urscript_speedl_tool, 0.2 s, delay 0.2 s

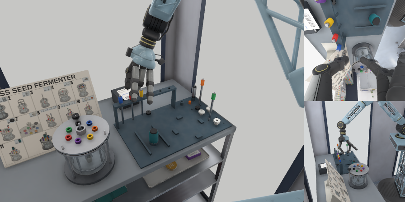R -91 438 712, -38 90 -22, 39 -5 -92, 32, tips 0 -29 176, 30 124 157, 0 27 178, -30 118 162. Camera 690, -1 58 82, 100 1 0

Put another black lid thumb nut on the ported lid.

speedl(in_tool([0.222, -0.058, -0.034, 0.49, -0.48, 0.77]), a=5)
rq_move(201)
set_thumb([0.000, 0.000, 0.000])
set_index([0.000, 0.000, 0.000])
set_middle([0.000, 0.000, 0.000])
set_ring([0.000, 0.000, 0.000])
